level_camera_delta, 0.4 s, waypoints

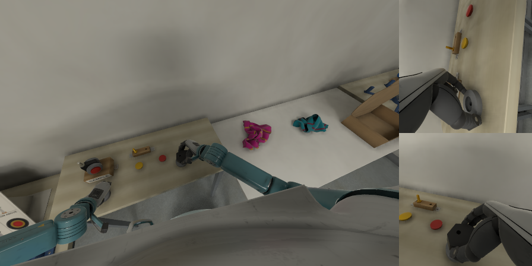R -84 581 293, -55 83 -12, -23 0 97, 52, tips 15 12 124, 22 78 125, 4 80 125. L -426 634 131, -47 88 7, -14 0 -99, 34, tips 16 -12 125, 15 -77 125, 6 -45 63. Base. Camera 651, 0 80 59, 100 0 0

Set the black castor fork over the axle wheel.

R500509500501500499485t501519498i500489498m500492499 L500500500500500500485t501481498i502518497m500500500 B500501500
